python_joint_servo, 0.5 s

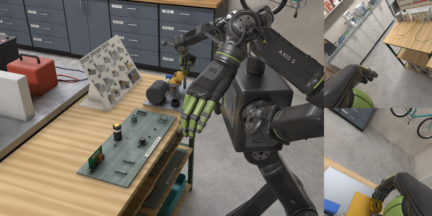R joints 39 115 -66 101 72 -78 122, 186 -688 124, 3 1 -100, -54 -84 -2, 23, tips 13 27 124, 24 65 125, 6 66 125, -10 43 56, -22 41 51. L joints 28 129 19 104 111 -102 54, 269 415 508, 0 1 -100, -77 -64 -1, 96, tips 15 12 123, 21 -106 124, 4 -106 125, -13 -107 122, -28 -104 102. Torso joints 449. Base. Camera 385 1085 939, -3 -86 -51, -100 5 -1
right.servo_j([0.672, 2.016, -1.146, 1.768, 1.256, -1.368, 2.124])
right.gripper.move(0.023)
right.move_thumb(0.013, 0.027, 0.124)
right.move_index(0.024, 0.065, 0.125)
right.move_middle(0.006, 0.066, 0.125)
right.move_ring(-0.010, 0.043, 0.056)
right.move_little(-0.022, 0.041, 0.051)
left.servo_j([0.493, 2.260, 0.334, 1.818, 1.931, -1.779, 0.936])
left.gripper.move(0.096)
left.move_thumb(0.015, 0.012, 0.123)
left.move_index(0.021, -0.106, 0.124)
left.move_middle(0.004, -0.106, 0.125)
left.move_ring(-0.013, -0.107, 0.122)
left.move_little(-0.028, -0.104, 0.102)
torso.move(0.449)
base.move(0.000, 0.000, 0.000)

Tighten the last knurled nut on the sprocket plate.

right.servo_j([0.730, 2.195, -1.338, 1.907, 1.097, -0.856, 1.680])
right.gripper.move(0.032)
right.move_thumb(0.014, 0.023, 0.124)
right.move_index(0.024, 0.070, 0.125)
right.move_middle(0.006, 0.070, 0.125)
right.move_ring(-0.010, 0.041, 0.060)
right.move_little(-0.022, 0.040, 0.054)
